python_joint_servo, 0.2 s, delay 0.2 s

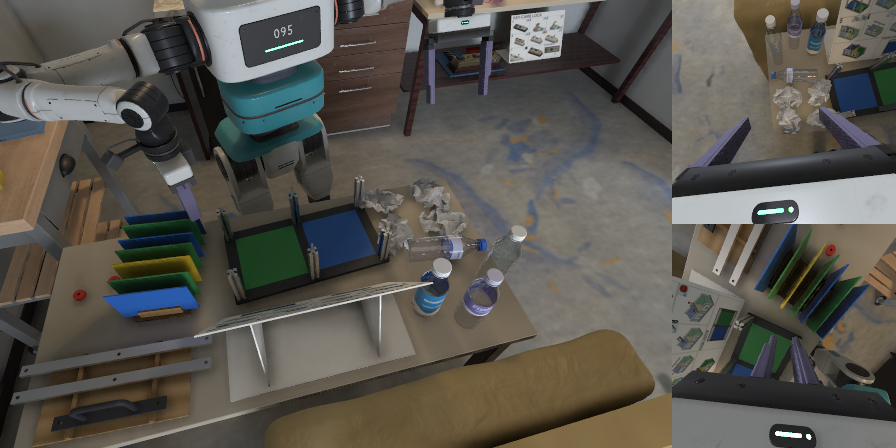R joints 114 83 -105 127 -82 95 -48, 332 -348 1000, 0 0 -100, -100 -5 0, 26. L joints 107 79 -79 124 -85 88 -150, 429 311 1109, 42 -13 -90, -29 -96 0, 128. Torso joints 383. Base. Camera 939 -373 1616, -52 34 -79, 54 84 1
right.servo_j([1.992, 1.440, -1.826, 2.225, -1.425, 1.665, -0.836])
right.gripper.move(0.026)
left.servo_j([1.861, 1.381, -1.386, 2.172, -1.480, 1.532, -2.622])
left.gripper.move(0.128)
torso.move(0.383)
base.move(0.000, 0.000, 0.000)

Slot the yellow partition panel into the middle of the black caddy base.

right.servo_j([1.922, 1.629, -1.833, 2.131, -1.541, 1.660, -0.807])
left.servo_j([1.861, 1.380, -1.386, 2.172, -1.480, 1.533, -2.621])
